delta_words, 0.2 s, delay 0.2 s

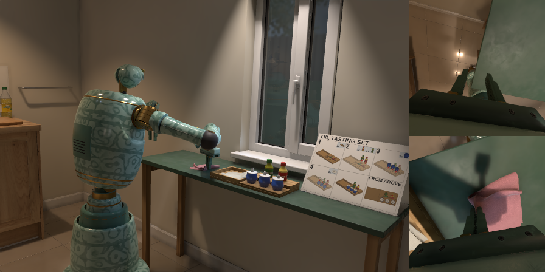R 39 515 1947, -6 100 5, -69 -8 72, 2. L -323 423 2283, 0 100 0, 73 0 -69, 40. Base. Camera 1314, 1 17 99, 100 -3 0

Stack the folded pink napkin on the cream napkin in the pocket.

R up 7 away 1 tipaway 0 open 1 L right 0 B500500500
